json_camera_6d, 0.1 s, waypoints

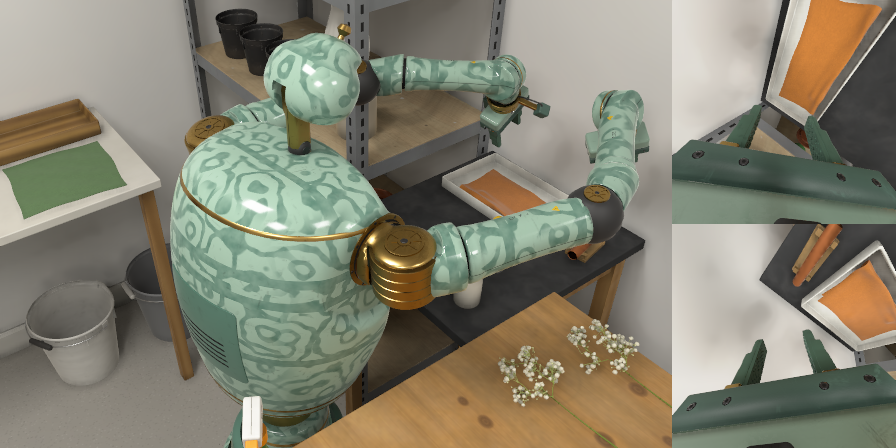R 583 -121 1491, 32 41 86, -95 19 26, 50. L 383 -211 1613, 25 39 89, -65 74 -14, 60. Base. Camera 1044, -2 -79 -61
{"right": {"position": [0.583, -0.121, 1.491], "rotation": [0.060, 0.891, -0.449, -0.947, 0.194, 0.258], "gripper": 0.050}, "left": {"position": [0.383, -0.211, 1.613], "rotation": [0.716, 0.545, -0.437, -0.654, 0.743, -0.144], "gripper": 0.060}, "base": [0.000, 0.000, 0.000]}

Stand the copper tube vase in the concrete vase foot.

{"right": {"position": [0.584, -0.106, 1.490], "rotation": [-0.122, 0.922, -0.367, -0.926, 0.028, 0.376], "gripper": 0.050}, "left": {"position": [0.386, -0.220, 1.600], "rotation": [0.715, 0.545, -0.438, -0.653, 0.744, -0.141], "gripper": 0.060}, "base": [-0.001, 0.000, 0.000]}
